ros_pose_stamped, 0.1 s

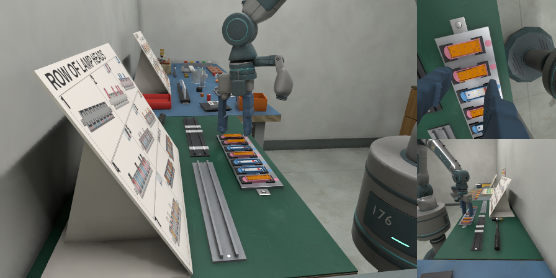R 386 -292 52, -7 9 -99, -70 71 11, 51. Base. Camera 783 357 310, -39 -85 -35, -91 40 2
pose: {position: {x: 0.3856, y: -0.2923, z: 0.0518}, orientation: {x: 0.377, y: -0.924, z: -0.055, w: 0.018}}
gripper: {position: 0.0514}
base: {forward: 0.0000, left: 0.0000, turn_left: 0.000}

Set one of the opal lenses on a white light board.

pose: {position: {x: 0.3778, y: -0.3062, z: 0.0514}, orientation: {x: 0.550, y: -0.833, z: -0.046, w: 0.031}}
base: {forward: 0.0000, left: -0.0002, turn_left: 0.000}
